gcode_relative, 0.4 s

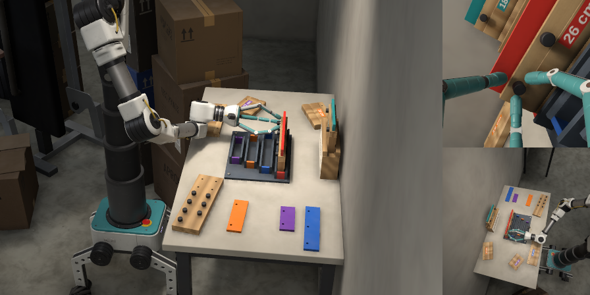R 622 -32 93, 100 1 -9, -9 0 -100, 25, tips 0 -19 199, 16 9 199, -17 10 200. Base. Camera 669 -2068 1381, -10 82 -57, 99 13 0

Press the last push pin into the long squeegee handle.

G91 G1 X-20.0 Y4.4 Z0.3
